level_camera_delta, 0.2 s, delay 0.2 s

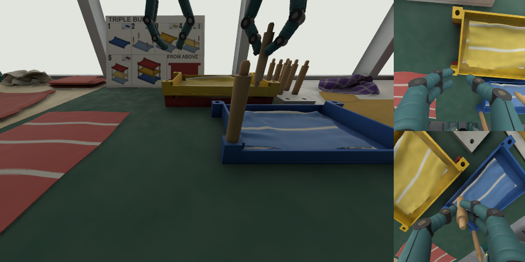R 133 -5 308, 0 100 0, 71 0 -70, 5, tips 0 -11 144, 12 9 145, -12 14 146. L -63 -14 396, 0 100 0, 100 0 0, 22, tips 0 20 145, 12 -19 146, -12 -19 146. Base. Head 0 32. Camera 145, 0 53 85, 100 0 0

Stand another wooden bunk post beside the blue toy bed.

R431513503497500499495t500508497i500497499m500488495 L500500500500500500499t500500501i500499500m500499500
